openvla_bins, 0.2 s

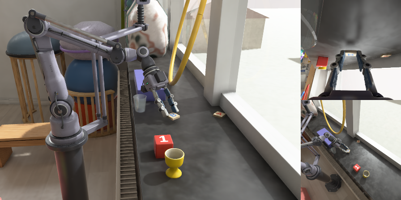R 69 37 963, 42 89 -18, 79 -26 55, 35. Camera 452, 0 -92 -40

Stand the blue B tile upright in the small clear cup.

123 115 125 150 147 122 58
